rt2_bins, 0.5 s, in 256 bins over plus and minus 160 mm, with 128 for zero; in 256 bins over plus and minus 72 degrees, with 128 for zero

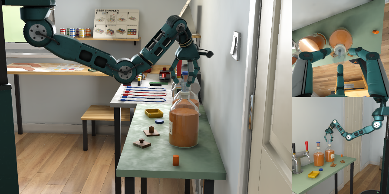R 606 -207 271, 1 6 -100, -99 -11 -2, 55, tips 0 -37 152, 30 17 152, -32 18 152. Base. Camera -387 -1397 573, 54 81 -23, 83 -56 1

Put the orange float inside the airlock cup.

0 96 88 149 127 128 128 158 128 132 128 124 125 129 132 126 128 128 128 128
